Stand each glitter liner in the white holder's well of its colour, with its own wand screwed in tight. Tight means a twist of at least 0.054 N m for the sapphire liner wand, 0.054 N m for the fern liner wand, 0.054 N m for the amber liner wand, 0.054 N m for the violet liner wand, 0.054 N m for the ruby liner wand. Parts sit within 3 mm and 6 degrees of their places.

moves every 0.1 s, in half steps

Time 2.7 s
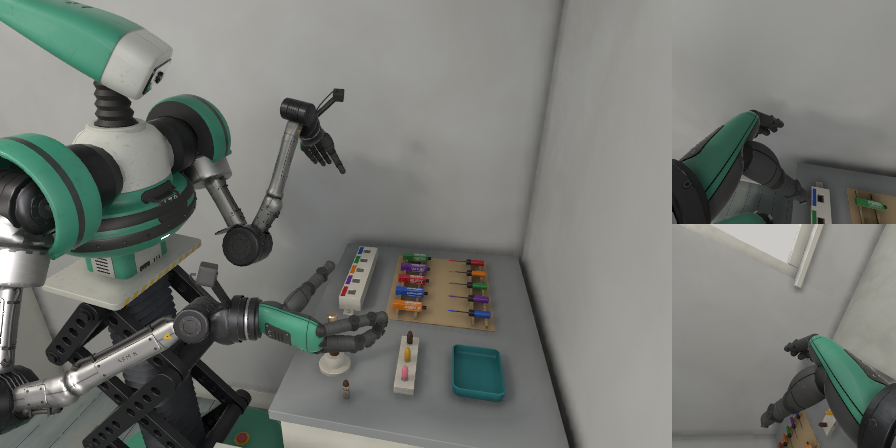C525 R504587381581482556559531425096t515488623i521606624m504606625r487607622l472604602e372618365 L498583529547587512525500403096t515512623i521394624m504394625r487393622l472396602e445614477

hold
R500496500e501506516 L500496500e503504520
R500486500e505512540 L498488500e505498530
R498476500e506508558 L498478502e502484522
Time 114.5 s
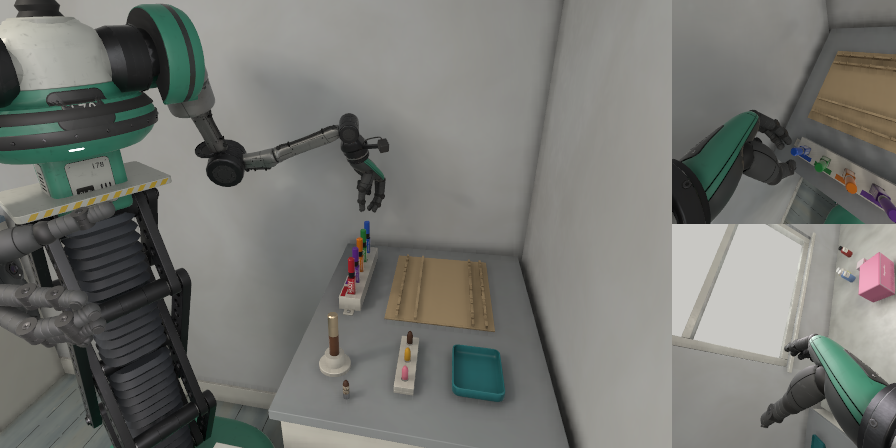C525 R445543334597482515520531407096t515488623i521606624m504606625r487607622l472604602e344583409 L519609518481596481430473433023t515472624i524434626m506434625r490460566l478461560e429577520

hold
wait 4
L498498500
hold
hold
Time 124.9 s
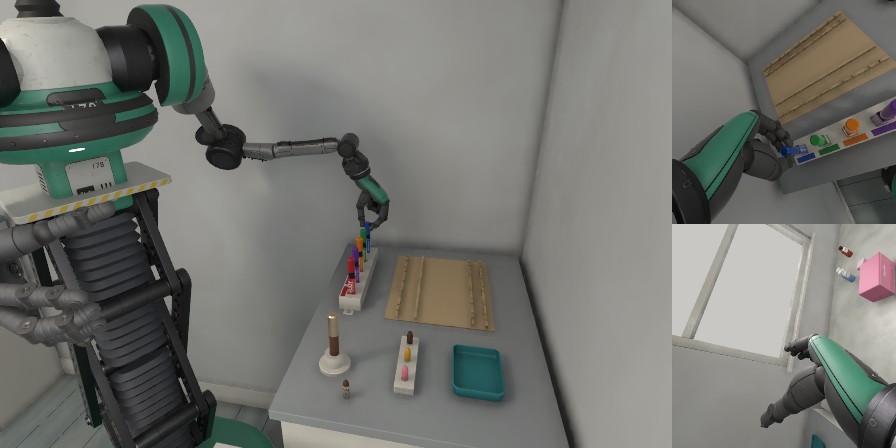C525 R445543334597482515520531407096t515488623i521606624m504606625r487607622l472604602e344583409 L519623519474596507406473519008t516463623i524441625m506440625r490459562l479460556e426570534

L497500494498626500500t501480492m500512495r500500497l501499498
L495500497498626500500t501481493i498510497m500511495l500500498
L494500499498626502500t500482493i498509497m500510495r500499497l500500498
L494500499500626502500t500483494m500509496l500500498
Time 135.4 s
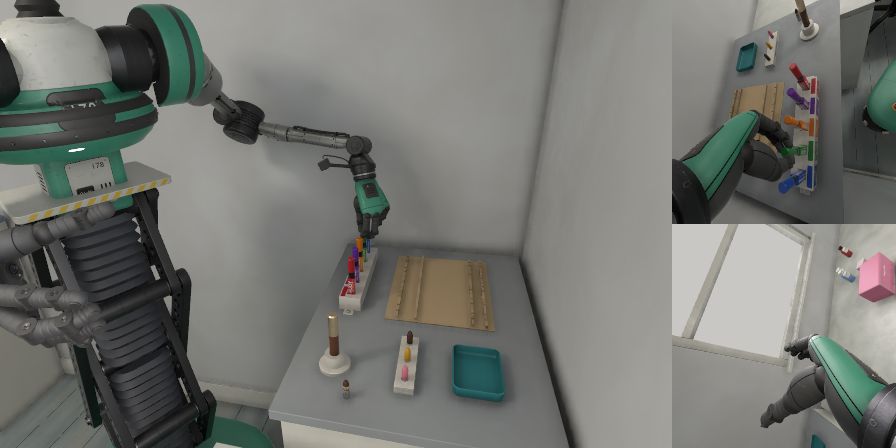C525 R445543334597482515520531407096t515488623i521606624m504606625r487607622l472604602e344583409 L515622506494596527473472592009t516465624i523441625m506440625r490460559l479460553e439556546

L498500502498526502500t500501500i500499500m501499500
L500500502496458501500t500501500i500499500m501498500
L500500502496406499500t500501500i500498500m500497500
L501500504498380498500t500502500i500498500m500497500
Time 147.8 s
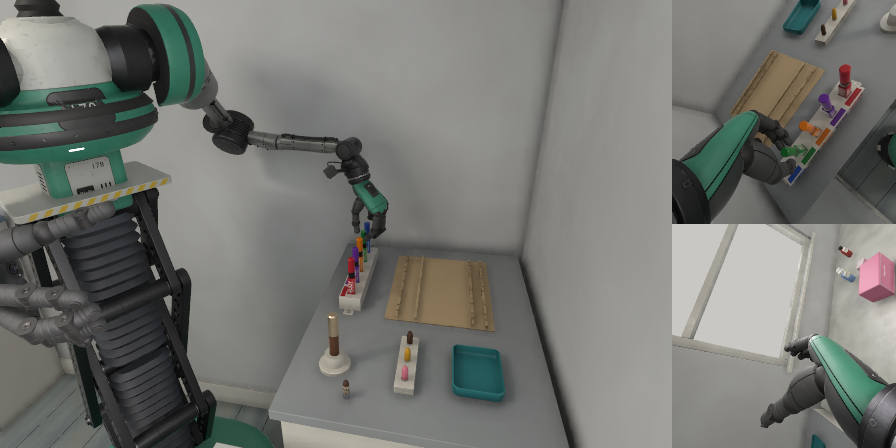C525 R445543334597482515520531407096t515488623i521606624m504606625r487607622l472604602e344583409 L515623506478596516420473554018t515470624i523437626m506437625r490460565l479461559e430562542

L500500500500504502500t500496500i500506500m500505500
L500500500500504500500t500496500m500503500
L500500500500520500500t500496499i500504499m500503499
L498500500500548500500t501485495i499508497m499507497r500500498l500500498
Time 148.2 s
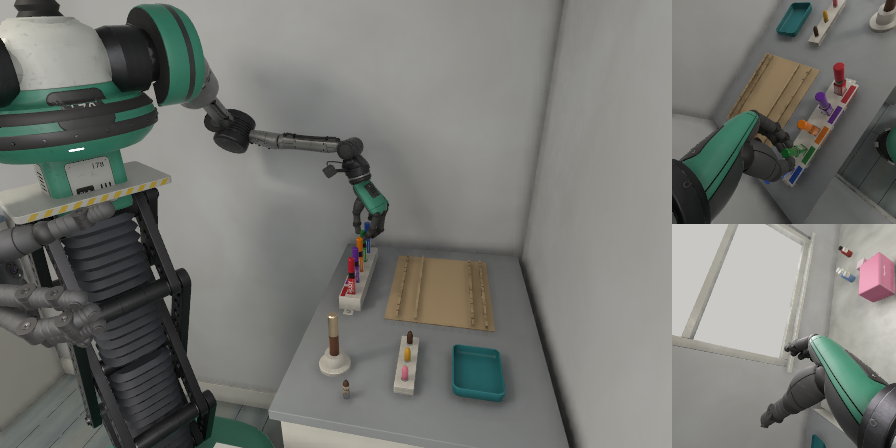C525 R445543334597482515520531407096t515488623i521606624m504606625r487607622l472604602e344583409 L515623506479596518427472562012t515467624i524441626m506441625r490460566l479461559e431562543

L498500498500580500500t502478491i498512495m499510494r500500497
L496500499500604500500t502482493i498509496m499509495l500500497e545470513
L496498501500610500500t500484494i498510496m500509496r500500497
L496498501500602502500t498485495i498511497r500500497l501499498
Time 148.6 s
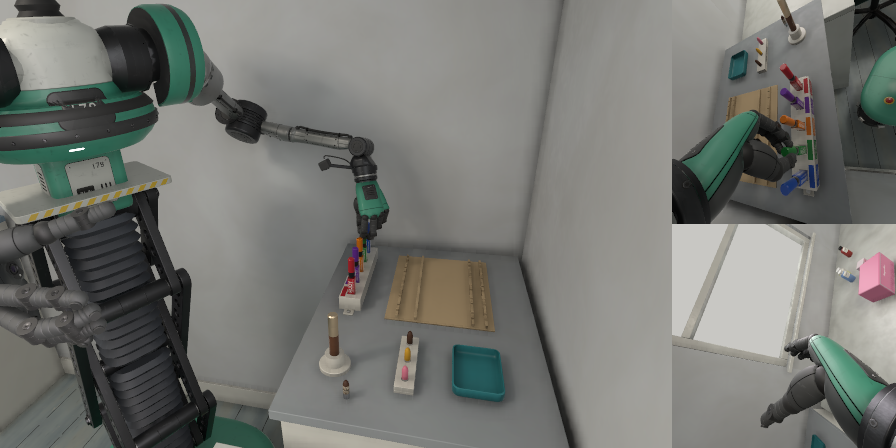C525 R445543334597482515519531407096t515488623i521606624m504606625r487607622l472604602e344583409 L515623506496596528483472594007t521464623i524441625m505443624r490460562l479460556e439556545

L496498501500574502500t495484494i498513495m501509496l501499498
L496498503500538502500t493484494i498513495m501507497r500500497l500499498
Lt491487495i498511496m501505498l500500498
Lt490489496i498510497m500503498r500499497l500500498
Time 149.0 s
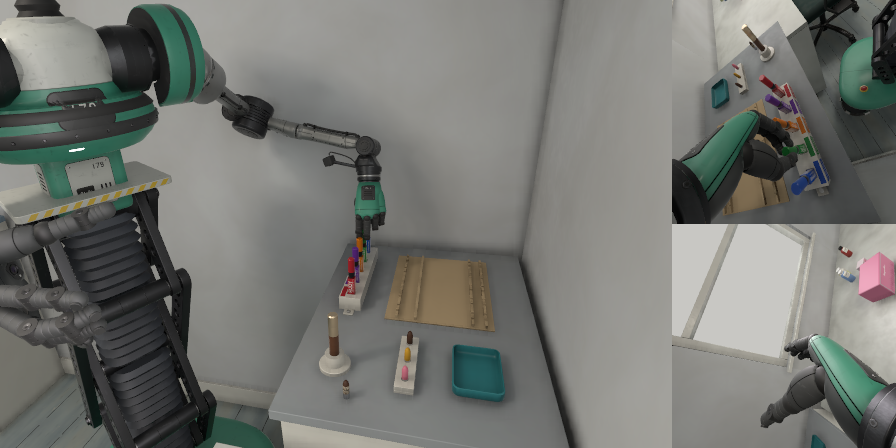C525 R445543334597482515519531407096t515488623i521606624m504606625r487607622l472604602e344583409 L515623506503596528507472596007t522464623i524440626m506444624r490460559l479460554e444553545

Lt489490496i498509497l500499498
L498498500500500502500t494493498i499507498m500502499l500500499
Lt499498499i499503499m500501500r500501501
L498500500500502500500t503500500i500499500m501500500l500501501
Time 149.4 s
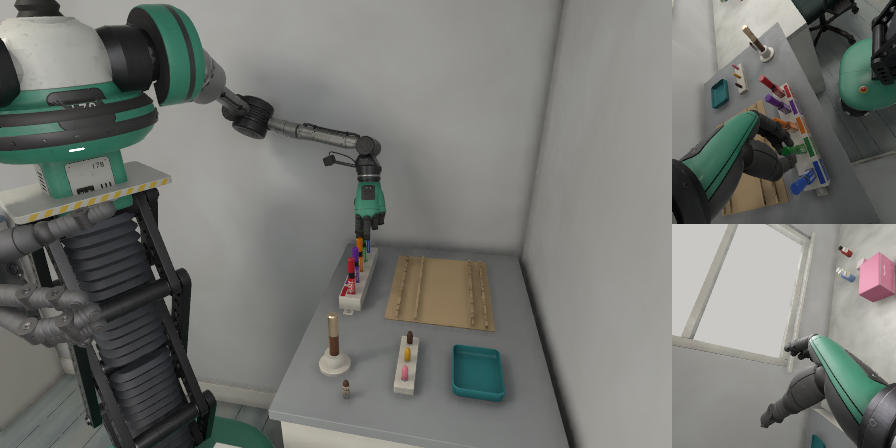C525 R445543334597482515520531407096t515488623i521606624m504606625r487607622l472604602e344583409 L515623506502596528507472596008t520465624i525440626m505444624r490460558l478459552e444553545

Lt502501500m500499500
L498498500500498500500t501501500i500498500m500497500
L500492500500488500500t500502500i500498500m500497500
L502486500498474500500t499506500i500494500m500491501r500500501l500500501
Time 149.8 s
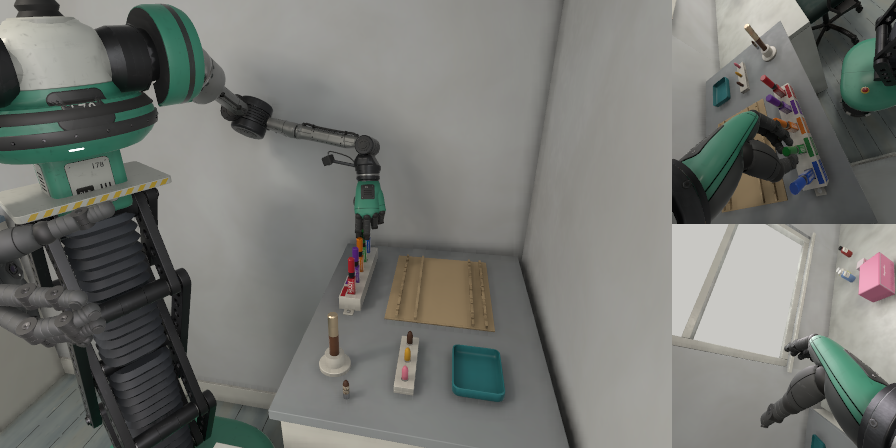C525 R445543334597482515520531407096t515488623i521606624m504606625r487607622l472604602e344583409 L515622506501596528503472596013t522467624i525437626m506441624r490460559l478460553e443553545

L502478500494444499500t496506500i499495499r500500503l501501502
L502470500492416499500t495504501r500500504l501502503
L500468500493396497500t495502501i499499500m501497500l501502503
L500468498495388495500l500500502
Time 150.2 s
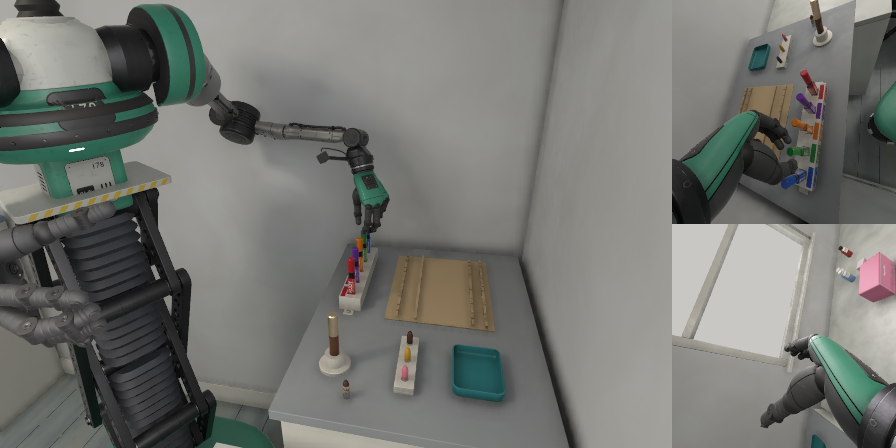C525 R445543334597482515520531407096t515488623i521606624m504606625r487607622l472604602e344583409 L515617506488597520447477582025t516473625i524432625m506434625r491460563l479462557e434557546

L498476486497386494500i500501500r500500502l500500502e437542476
L496484474497384496500
L493492461500384500500r500500502l500500502
L492498455500384502500t499499499i500502500m500502500r499499502l500499502
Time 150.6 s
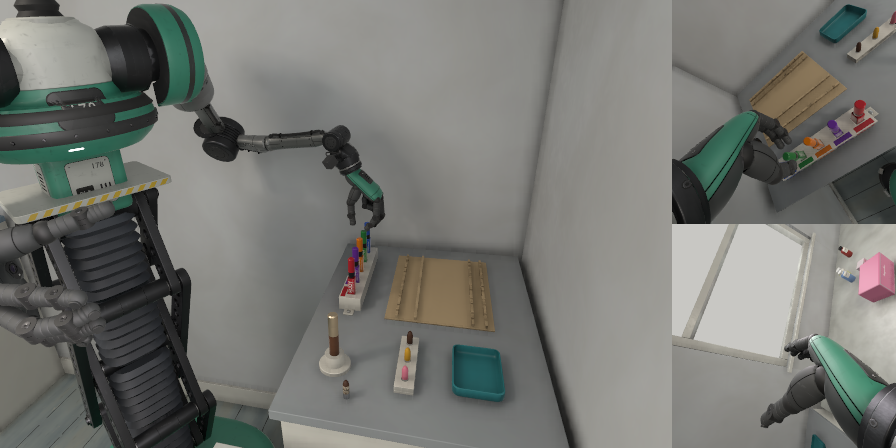C525 R445543334597482515519531407096t515488623i521606624m504606625r487607622l472604602e344583409 L513613500480598504404480519025t516473625i524434625m507433625r491460565l479462559e424566539

L492504457501384506500t500494499r499499501l500499501
L494510465499386508500t499499500i500501500
L496516478499396508500t500496500
L498524488499410508500t500502500
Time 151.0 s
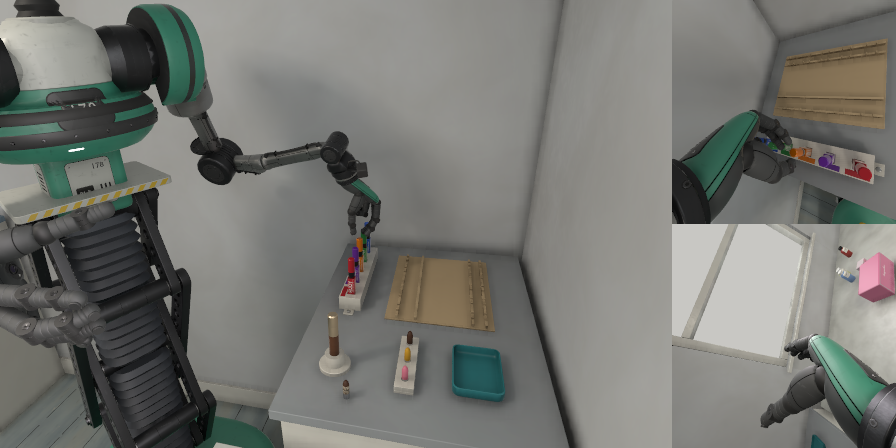C525 R445543334597482514519531407096t515488623i521606624m504606625r487607622l472604602e344583409 L512616494480597486418476448019t515469624i524435625m507435625r490460566l479461559e424576523

L499528496499442506500
L500530498499474504500
L498522500500492502500
L498514500
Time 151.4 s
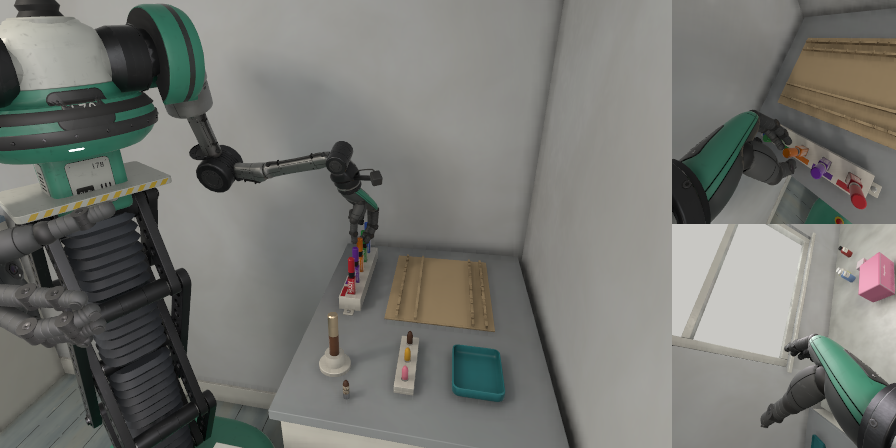C525 R445543334597482515519531407096t515488623i521606624m504606625r487607622l472604602e344583409 L512621494481596481431473433021t515471624i524435625m507435625r490460566l479461559e425579516

hold
hold
hold
L502500498500510500500t500496500i500504500m500505500
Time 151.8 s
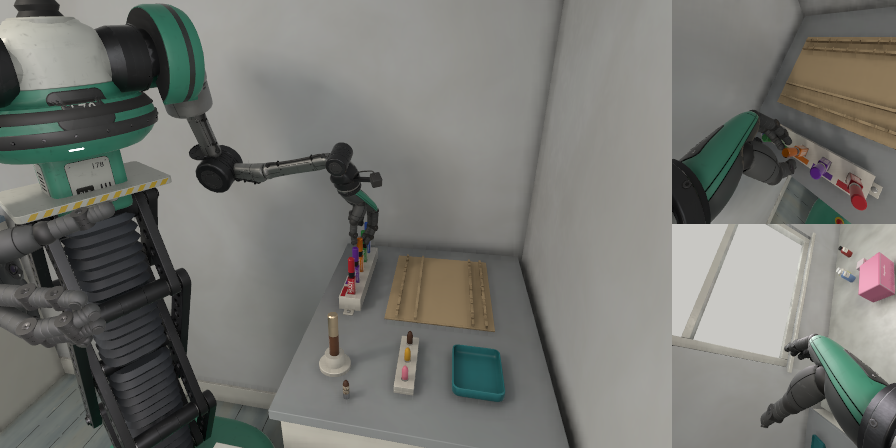C525 R445543334597482515520531407096t515488623i521606624m504606625r487607622l472604602e344583409 L512621494481596482430473433021t515471624i524435625m507435625r490460566l479461559e425579515

L502500498500518500500
L500500498500532500500t500496500i500504500m500505500
L500502500500544500500t500496500i500504500m500503500
L500502500500556500500t500495499m500503499
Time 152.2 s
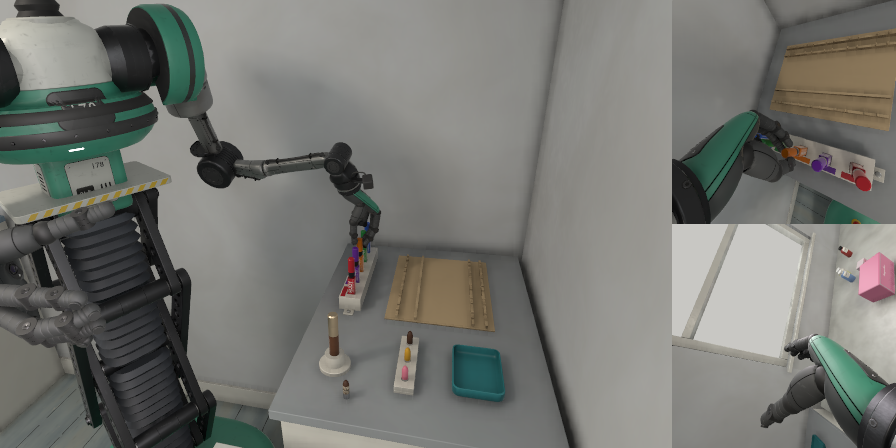C525 R445543334597482515520531407096t515488623i521606624m504606625r487607622l472604602e344583409 L512622493477596487416473453012t516467624i524440625m507440625r490460566l479461559e424578519

L500502498500566500500t501485495i499507498m499507497r500500498l500500498
L499502496498586500500t501483494i499507497m499508496r500500497l501500497
L499502496498604500500t501482494i498508497m499510496
L498502498498616500500m500511496r500500497l501499497
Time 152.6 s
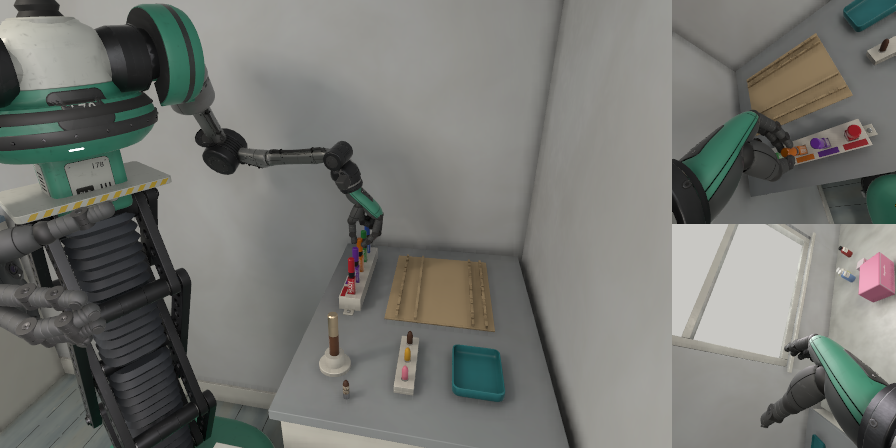C525 R445543334597482515520531407096t515488623i521606624m504606625r487607622l472604602e344583409 L512622493473596504404473512009t516465624i523442625m506441625r490460563l479461557e426572530

L498502498498622500500t500481493i498508497r500500497
L496502499498624502500m500511495l500500498
L496502499498624502500t499482493m500510495r500499497l500500498
L494502499498624502500t499484494i499507498m500509496l500500498
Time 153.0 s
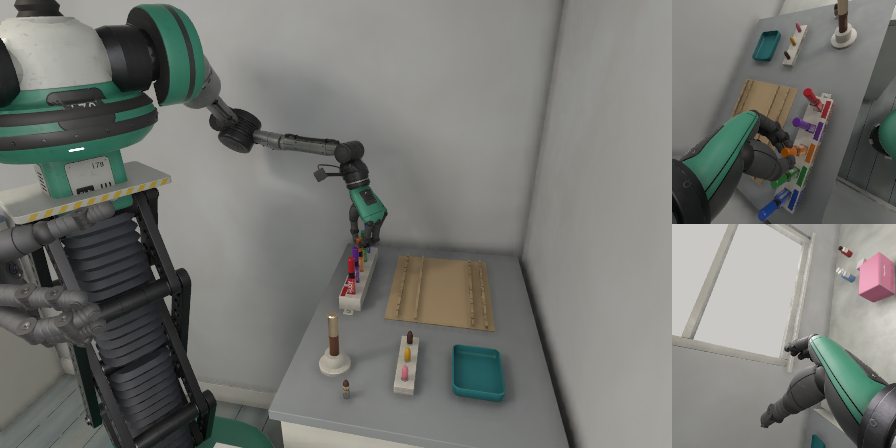C525 R445543334597482515520531407096t515488623i521606624m504606625r487607622l472604602e344583409 L512622493486596524447472580009t517465624i523442625m506441625r490459559l479460554e435561542

L494500501498614502500t499488496i499505498m500507497r500500498
L496500503498574502500t500496499i500502499m500502499r500501501l500500501
L498500502498524502500t500501500i500499500m500499500
L500500502498458500500t500501500i500499500
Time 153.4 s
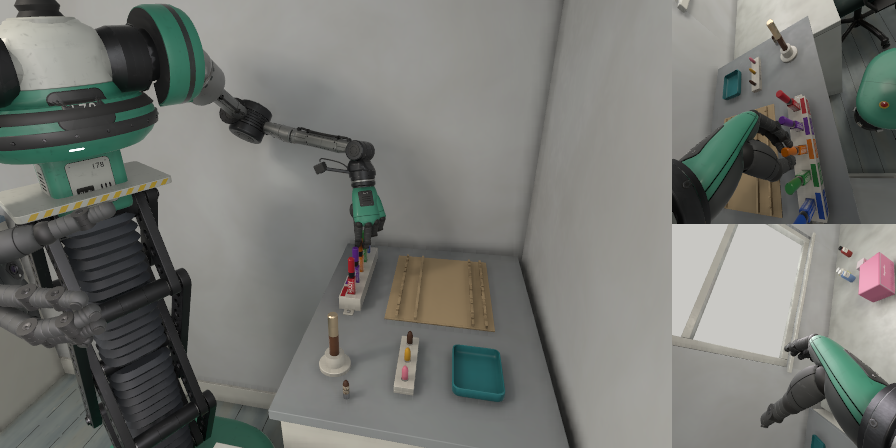C525 R445543334597482515520531407096t515488623i521606624m504606625r487607622l472604602e344583409 L512622493496596527483473595011t517467624i524440625m506440625r490460560l478460554e442556544

L500500502498406498500t500502500i499498500m500498500
L500500502498380498500t500502500i499497500m500497500
L502500502498374498500t500504500i500496500m500496500e438550468
L504500501500372498500t500503500r500500501
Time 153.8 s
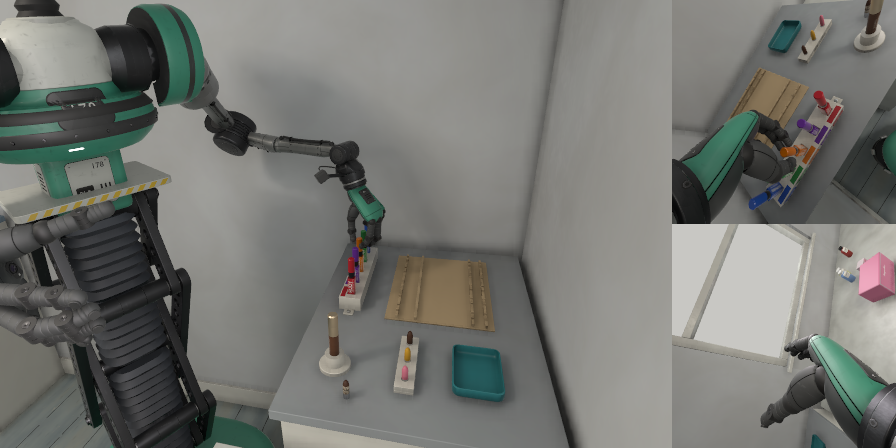C525 R445543334597482515520531407096t515488623i521606624m504606625r487607622l472604602e344583409 L512622493479597514419475553018t516470624i523437625m506436625r490460560l478460554e431563541

L504500501502372498500t499502500m500497500r500500502l501501502
L502498502502372500500t499501500i500499500r500499503l501501504
L502498502500372502500t499497500i500501501m500503500r500500505l501501505
L500498502500374502500t499495500i500503500m500505500
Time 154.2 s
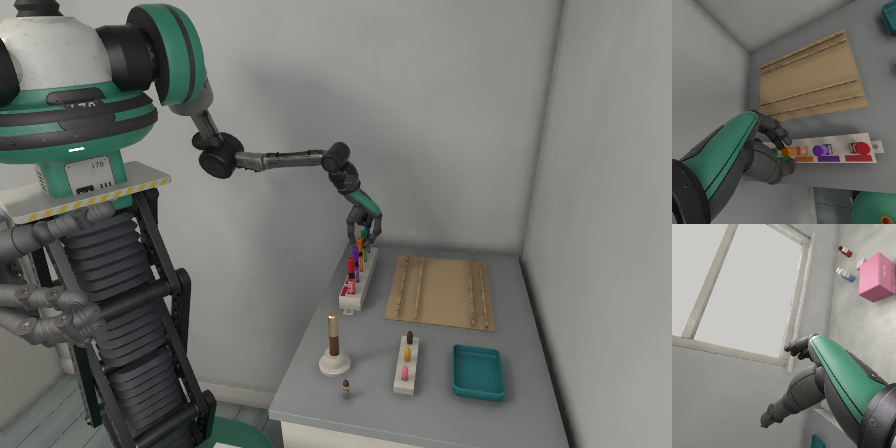C525 R445543334597482515519531407096t515488623i521606624m504606625r487607622l472604602e344583409 L512622493476597491408474471019t516470624i523436625m506436625r490460564l479461559e424574528

L500500502501382504500i500504500
L500500502502424502500t500498500m500502500
L500500500502476502500t501492497i500504499m500504498r500500499l500500499
L500500500502542502500t502480493i499509497m500509496r500500497l500500498
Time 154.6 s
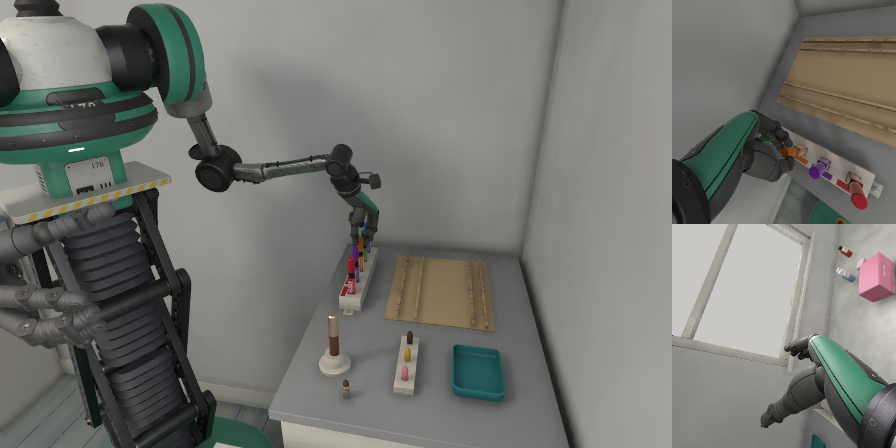C525 R445543334597482515519531407096t515488623i521606624m504606625r487607622l472604602e344583409 L512622493480596482427473437010t515465624i524440625m506440625r490460565l479461559e424579516

L502500498500592502500t503472488i498514495m499513494l501500497
L502498498500618500500t503475489r500500497
L499498496498626500500t502476490i497514495m499513494r500500497l501499497
L497498496498628500500t502479491m500510495
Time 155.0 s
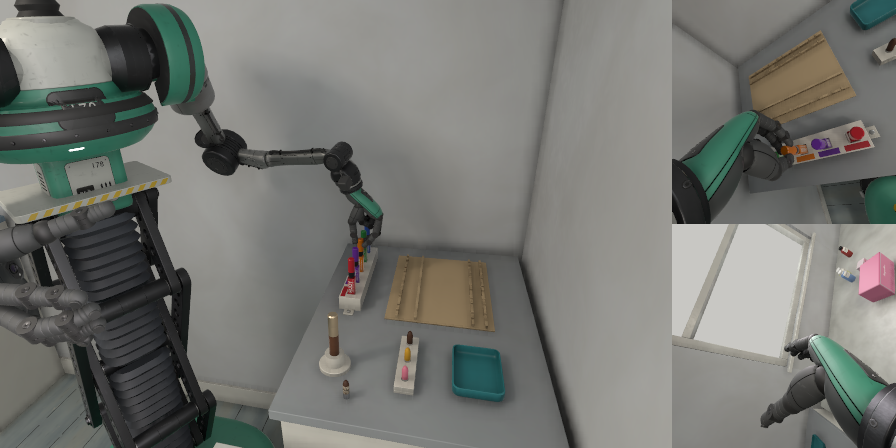C525 R445543334597482515520531407096t515488623i521606624m504606625r487607622l472604602e344583409 L512622493473596504404473509006t516462623i524440625m505443624r490460561l479461556e426572530

L497498496498628500500t501481492i497513495m501507497r500500497l500500498
L497500496498626500500t501483494i498511497m501505498r500500497l500500498
L495500497498626500500t500485495i498510497m501504499l500500498
L496498499498626502500t499487495i498509497m500503499r500499498l500499498
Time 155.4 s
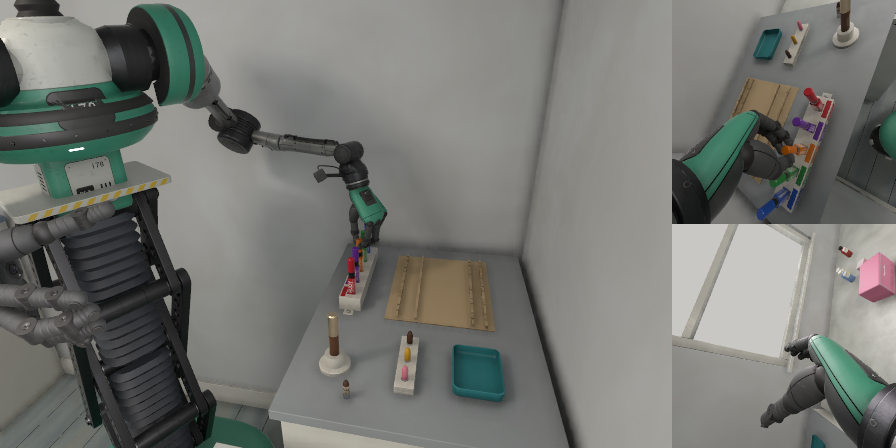C525 R445543334597482515520531407096t515488623i521606624m504606625r487607622l472604602e344583409 L512622493486596524446472579007t517463624i525439626m506443624r490460558l479460553e434562541

L496500501498618502500t499491497i498507498m500502499
L498500500498578500500t500497499i499503500m500501500r500500501l500500501
L500498500498526500500t500501500i500499500m500499500
L500500500498458500500i500499500
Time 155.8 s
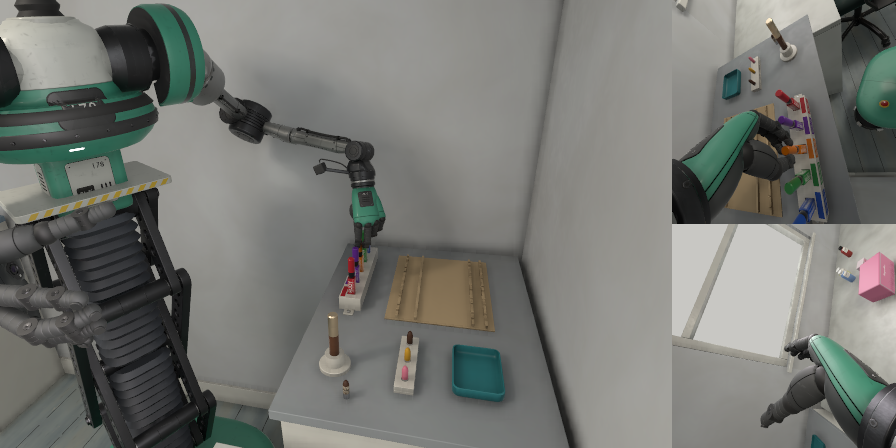C525 R445543334597482515519531407096t515488623i521606624m504606625r487607622l472604602e344583409 L512622493496596528482472594009t517465624i525438626m505443624r491460559l479460554e442556544

L502500502498406500500t500501500i500498500m500498500
L503500504498380498500t500502500i500498500m500497500e434544483
L503498504497374496500t500504500i500496500m500495500
L502498502499372496500
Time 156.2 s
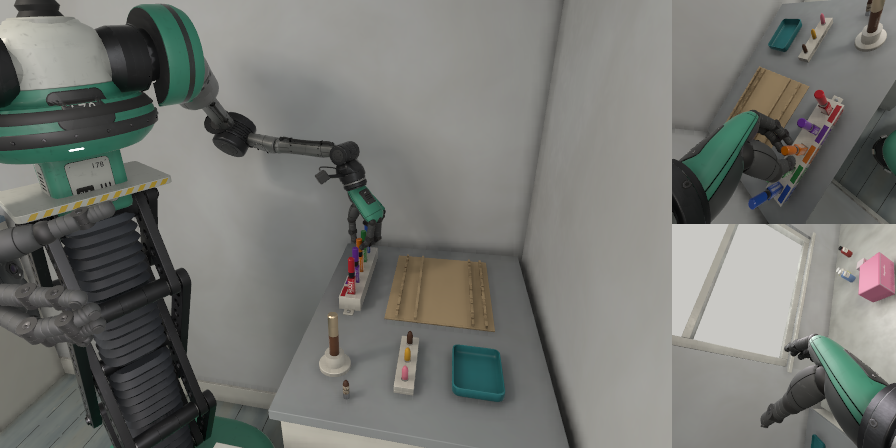C525 R445543334597482515520531407096t515488623i521606624m504606625r487607622l472604602e344583409 L512622494479597514419475552016t516468624i525435626m505439624r491460559l479460554e431563541

L502498502500372498500t500504500i500499500r500500502l500500502
L502500502502374500500t499503500i499501500m501498501r500501503l501501503
L502500502502374502500t499498500i499505499m501501501r500500507l500501505
L502498502500374502500t499496501i499507500m501503501
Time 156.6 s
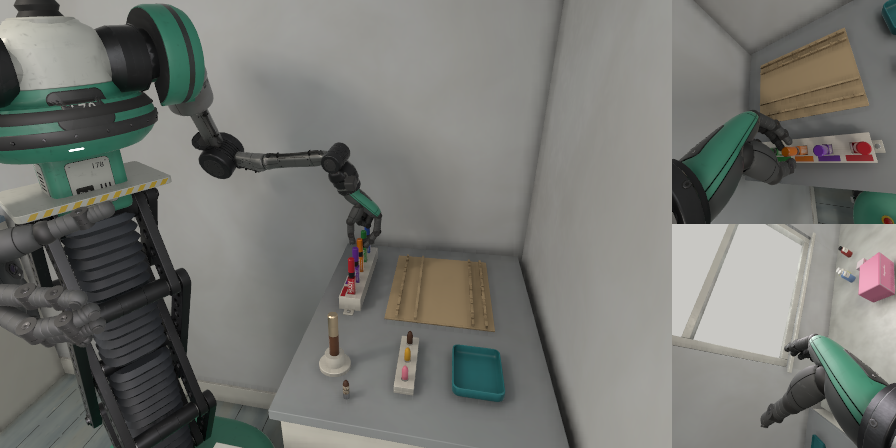C525 R445543334597482515519531407096t515488623i521606624m504606625r487607622l472604602e344583409 L512622494476597492408474471018t515469624i524436625m506437625r491461564l479461558e424574528

L500498502500382502500t499496500m500504500l500500503
L500500500500424502500t500496500i500504500m500504500
Lt501489497i499505498m500505498r499500499l501499499
Lt503480493i498509496m499509496r500500497l501500497
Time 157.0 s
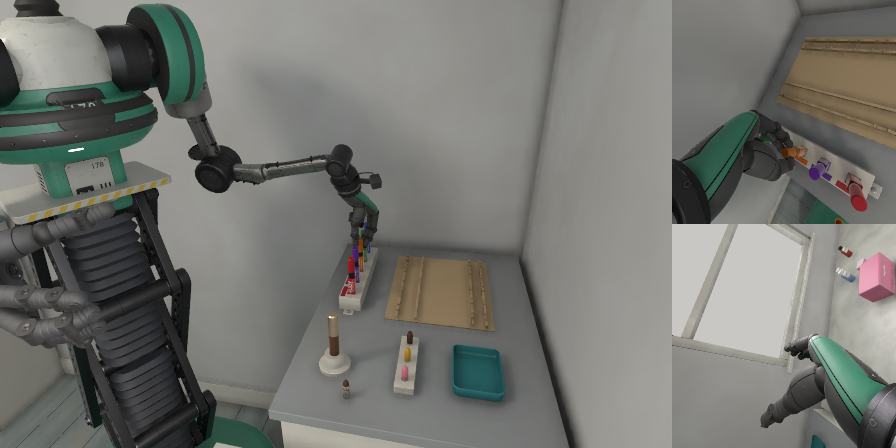C525 R445543334597482515520531407096t515488623i521606624m504606625r487607622l472604602e344583409 L512622494481596481430473434010t515466624i523441625m506440625r490460566l479461559e424579515

Lt503481493m499508496l501500497
Lt502484494m499509496r500500497l501500497
Lt502486495i499507498r500500497
Lm500508497l500500498
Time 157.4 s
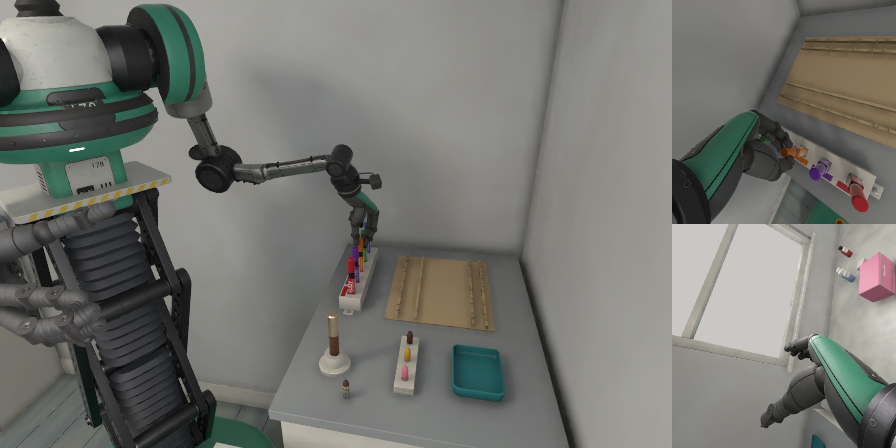C525 R445543334597482515520531407096t515488623i521606624m504606625r487607622l472604602e344583409 L513623494481596482430474434009t515465624i523441625m506441625r490460562l479461556e424579515

L500498498500524500500r500500497l500500498
L499498496500570502500
L499500496500608502500r500500497l500499498
L499500496498624500500t500487496l500499498
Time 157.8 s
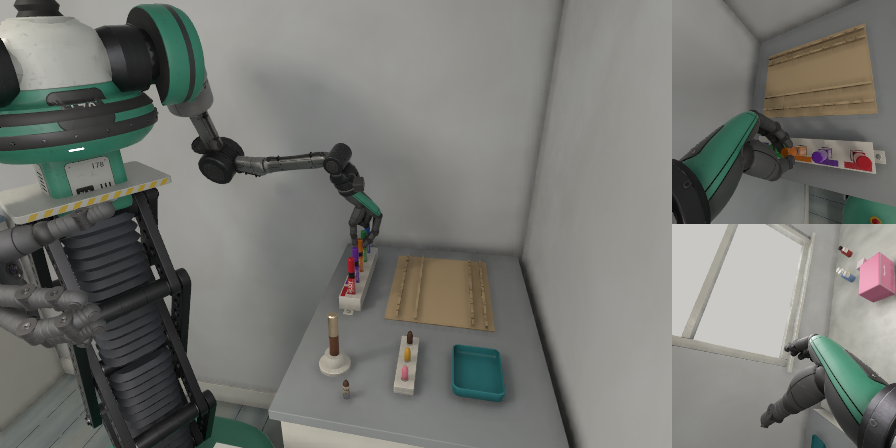C525 R445543334597482515520531407096t515488623i521606624m504606625r487607622l472604602e344583409 L512623493473596495406473478009t516465624i523441625m506441625r491460559l479460553e425576523

L499500496498626500500i499507498m500507497r500499498
L497498496498626500500t500488496l500499498
L497498496498626500500t500488496i499506498m500506497r499499499
L496500499498626500500t500489496i499505498r499499499l500499499
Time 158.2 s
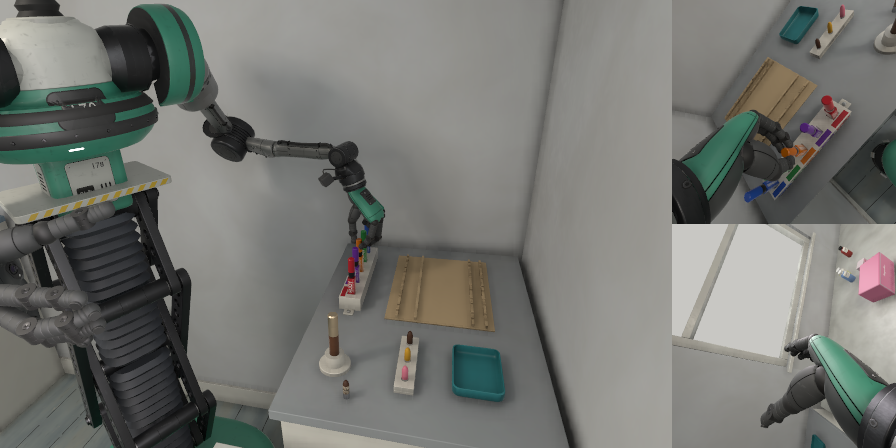C525 R445543334597482515520531407096t515488623i521606624m504606625r487607622l472604602e344583409 L512623493479596518423472558009t515465624i523441625m506441625r490459557l479459551e430566538

L496500501498626500500t500490497
L496500501498626502500m500505498r500499499l500499500
L498498502498600502500t500495499i500502500m500503499
L500498502498554500500t500499500i500500501m500500501r500501500l500501500
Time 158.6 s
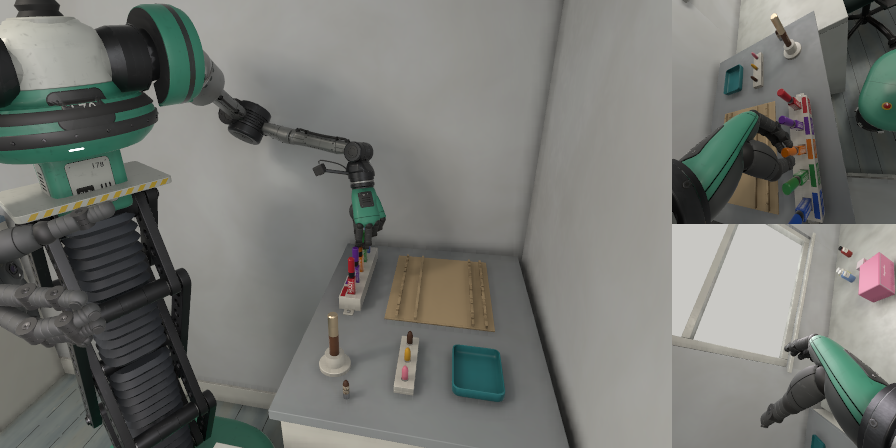C525 R445543334597482515519531407096t515488623i521606624m504606625r487607622l472604602e344583409 L512623493496596528484472595011t515466624i524441625m506441625r490458557l478458551e442556544

L500498500498490500500t500501500i500499500m500499500r500501501l500501500
L500500500498430500500t500501500i500498500m500498500
L500500502498390498500t500502499i500498499m500497499e441540486
L503498504497376496500t500502500i500497500m500497500
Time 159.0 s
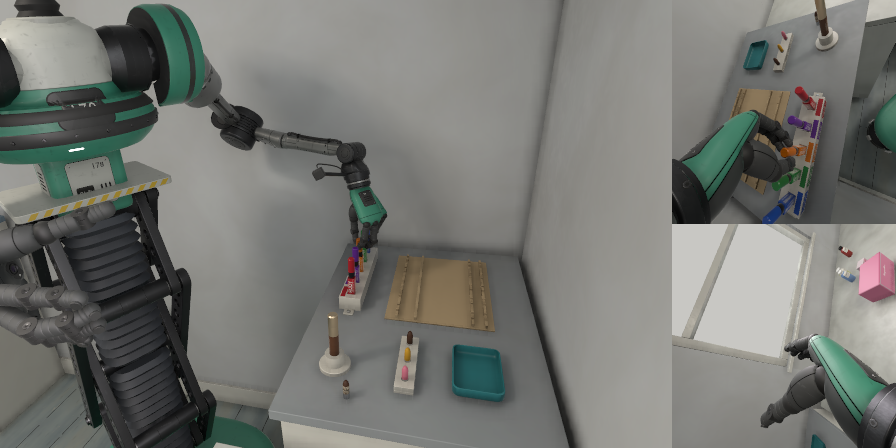C525 R445543334597482515520531407096t515488623i521606624m504606625r487607622l472604602e344583409 L512623493484596521440474576015t515468624i524439625m506438625r490460557l478459551e436560543

L505498503497372496500t500503500i500497500m500496500
L504498501500372498500t500503500i500497500r500500503l501501502
L504500501502372500500r500501504l501501505
L502500502502372502500
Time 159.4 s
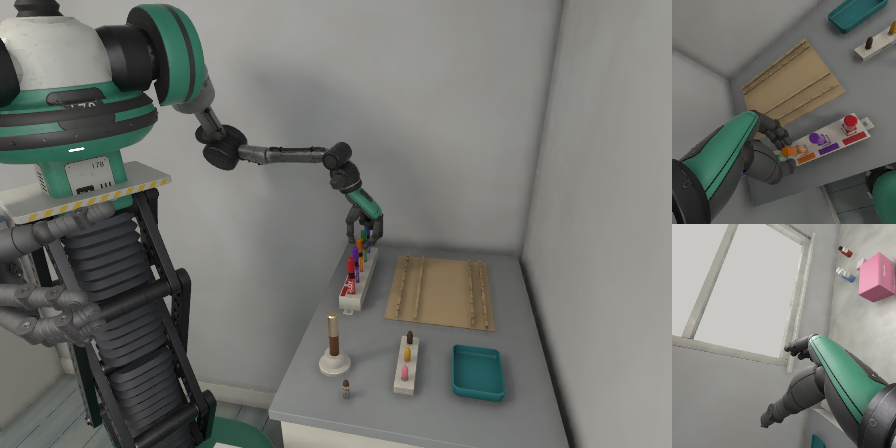C525 R445543334597482515519531407096t515488623i521606624m504606625r487607622l472604602e344583409 L512623494475597500403475502021t515471624i524435625m506435625r490460561l479460554e425570534

L500498502500374502500t500495500i500504500m500505500r500500506l500501506
L500498502500374502500t500495500
L500498502500402502500i500505500
L500500500502448502500t500499500i500501500m501500500
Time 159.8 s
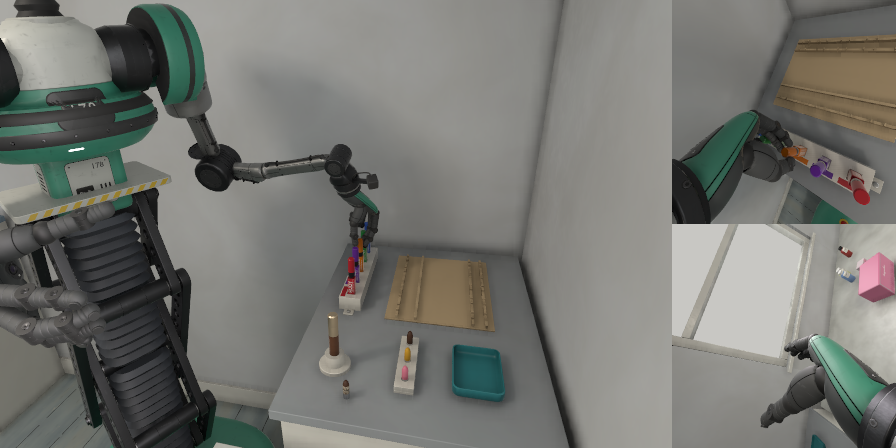C525 R445543334597482514519531407096t515488623i521606624m504606625r487607622l472604602e344583409 L512622494481596481428473436013t515467624i524439625m506440625r490460565l478461559e424579517

L500500500502510502500t501489496i499505498m500505497r500500499l501500499
L502500498502570502500t502478492i498510496m500510495r500500497l501500497
L502500498500608500500t502481493m499509496
L499498496500624500500t502479491i498510496m499511495r500500497
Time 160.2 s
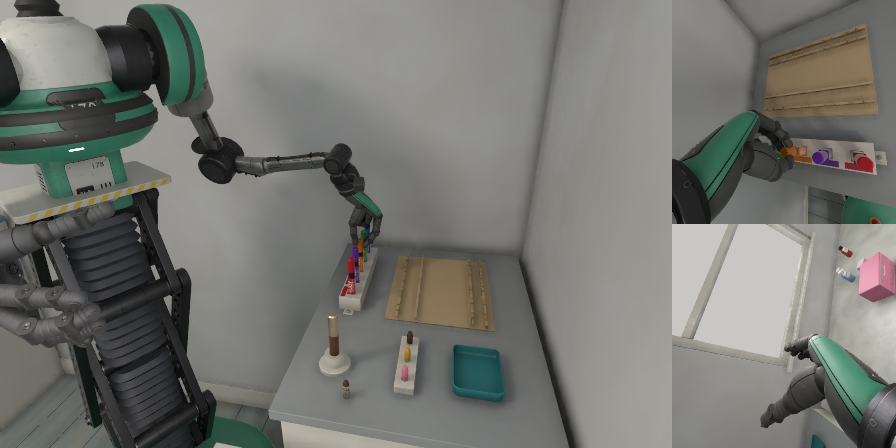C525 R445543334597482515520531407096t515488623i521606624m504606625r487607622l472604602e344583409 L512623493474596494406473477009t516464623i523441625m506440624r490460563l479461557e424576523

L497498496498626500500t502477491i498512496m499512495r500500497l501499498
L497498496498628500500t502477490m500513494l501499498
L497500496498628500500r500500497l501499498
L497500496498628500500t501478491i498511496m500512495r500500497l500500498
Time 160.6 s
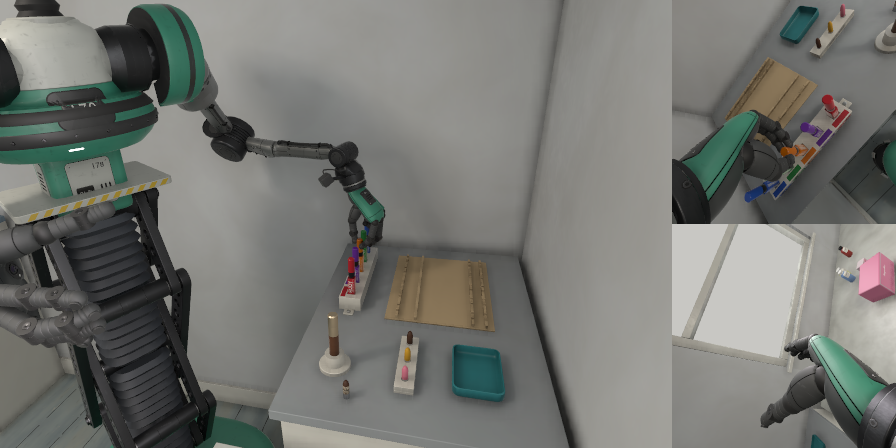C525 R445543334597482515520531407096t515488623i521606624m504606625r487607622l472604602e344583409 L512623493479596518423473558008t516464623i524441625m506440625r490460560l479460554e430566538

L496500499498626502500t500480492i498510496m500511495l500500498
L494500501498624502500t500482493i498509497r500499498l500500498
L496498501498598502500t500491497i499505499m500505498r500499500l500500499
L498498500498554502500t500499500i500500501m499500500r500500501l500500501
